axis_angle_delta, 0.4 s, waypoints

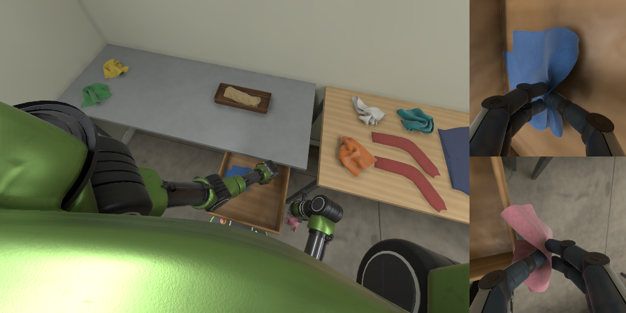R 253 -239 890, 1 -27 -96, 4 -96 27, 0, tips 0 -9 145, 12 5 147, -12 8 146. L 404 30 711, -3 63 -78, 4 -77 -63, 0, tips 0 7 146, 12 -9 147, -12 -8 147. Base. Head 18 66. Camera 89 17 1710, 39 13 -91, 30 -95 0

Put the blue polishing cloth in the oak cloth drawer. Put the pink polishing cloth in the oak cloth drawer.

right thumb: 0.0 0.8 -0.4; index: 0.0 -0.7 -0.3; middle: 0.0 -0.4 -0.2
left position: 0.0 -0.8 -0.7; rotation: 1.00 -0.09 0.00 1.2; thumb: 0.0 -0.9 -0.4; index: 0.0 0.8 -0.3; middle: 0.0 0.8 -0.3
base: 0.0 0.0 0.0
